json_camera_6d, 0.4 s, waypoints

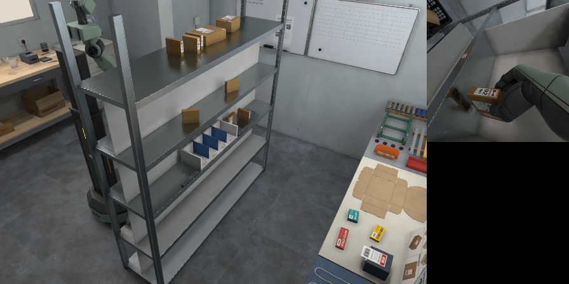R -116 -215 2560, 37 93 3, 81 -34 48, 26, tips 19 33 148, 30 78 149, 8 78 150, -13 50 70. Base. Camera 1440, 1 -81 -58
{"arm": {"position": [-0.116, -0.215, 2.560], "rotation": [-0.452, 0.153, 0.879, 0.809, -0.344, 0.476], "gripper": 0.026, "thumb": [0.019, 0.033, 0.148], "index": [0.030, 0.078, 0.149], "middle": [0.008, 0.078, 0.150], "ring": [-0.013, 0.050, 0.070]}, "base": [0.000, 0.000, 0.000]}

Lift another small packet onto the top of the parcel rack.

{"arm": {"position": [-0.178, -0.278, 2.555], "rotation": [-0.452, 0.156, 0.878, 0.813, -0.332, 0.478], "gripper": 0.011, "thumb": [0.021, 0.047, 0.144], "index": [0.029, 0.071, 0.147], "middle": [0.008, 0.070, 0.147], "ring": [-0.013, 0.052, 0.068]}, "base": [0.000, 0.000, 0.000]}
